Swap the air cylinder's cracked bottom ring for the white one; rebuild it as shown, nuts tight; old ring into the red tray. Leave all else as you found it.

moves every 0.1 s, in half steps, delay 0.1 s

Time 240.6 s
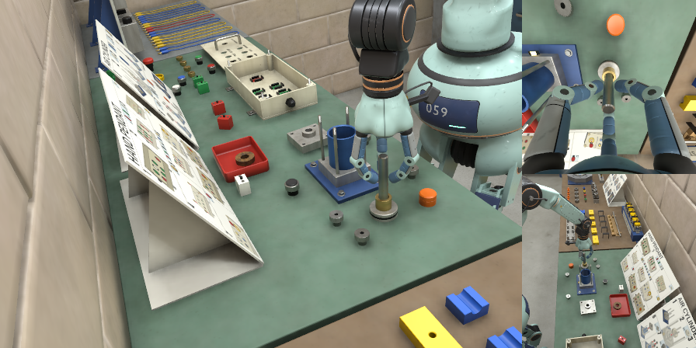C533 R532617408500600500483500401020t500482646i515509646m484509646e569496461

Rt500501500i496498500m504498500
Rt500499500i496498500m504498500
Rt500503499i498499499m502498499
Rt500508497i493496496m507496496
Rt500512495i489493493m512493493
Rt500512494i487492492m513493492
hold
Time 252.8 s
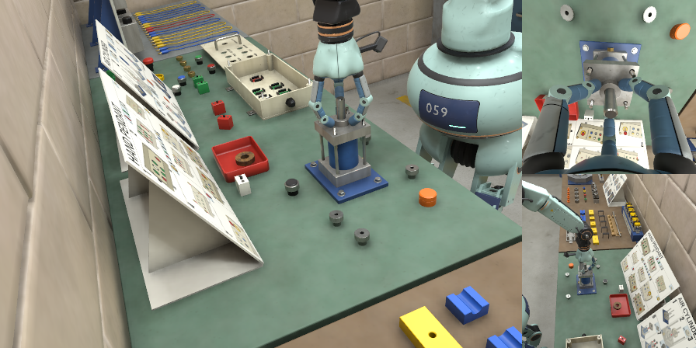C533 R519606442500600499489499401031t500478646i521513646m480512646e570484482

R500468500t500495500i503501500m496502500
R500446500
R501432499
R504430499
R519448496500496500500
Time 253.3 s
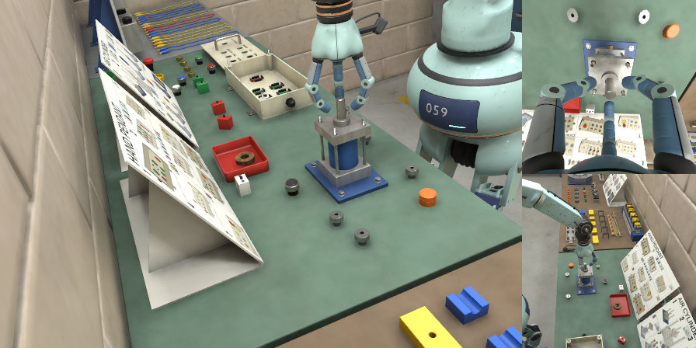C533 R520595442500600499489499401043t500471646i526515646m475515646e575481486

R537476493500490500500t500504500i497498500m503498500
R558504486500484500500
R576528481500480500500i497498500
R580552480501480499500t500503499i496498499m505497499
R578568481501480499500t500501500i499499500m501499500
